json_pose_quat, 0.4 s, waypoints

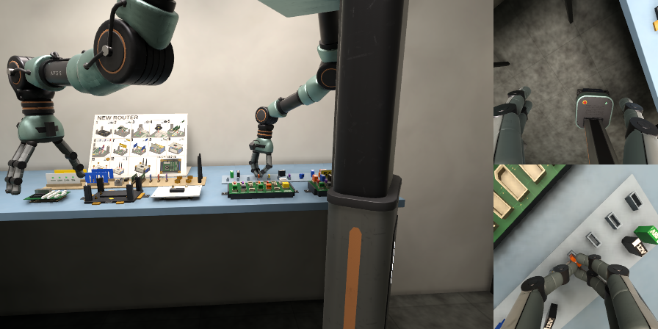R 357 -470 31, 10 6 -99, 99 -14 9, 0, tips 0 -6 144, 12 8 147, -12 5 145. L 545 237 155, 0 0 -100, 0 -100 0, 126, tips 0 75 145, 12 -74 147, -12 -74 147. Base. Camera -186 606 334, 48 -85 -21, -87 -49 -1
{"right": {"position": [0.357, -0.470, 0.031], "rotation": [0.011, 0.753, 0.656, 0.059], "gripper": 0.000, "thumb": [0.000, -0.006, 0.144], "index": [0.012, 0.008, 0.147], "middle": [-0.012, 0.005, 0.145]}, "left": {"position": [0.545, 0.237, 0.155], "rotation": [0.001, -1.000, 0.000, 0.001], "gripper": 0.126, "thumb": [0.000, 0.075, 0.145], "index": [0.012, -0.074, 0.147], "middle": [-0.012, -0.074, 0.147]}, "base": [0.000, 0.000, 0.000]}

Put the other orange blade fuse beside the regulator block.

{"right": {"position": [0.356, -0.469, 0.035], "rotation": [0.010, 0.756, 0.652, 0.057], "thumb": [0.000, 0.002, 0.141], "index": [0.012, -0.002, 0.143], "middle": [-0.012, 0.000, 0.143]}, "left": {"position": [0.545, 0.238, 0.155], "rotation": [0.001, -1.000, 0.000, 0.000]}}
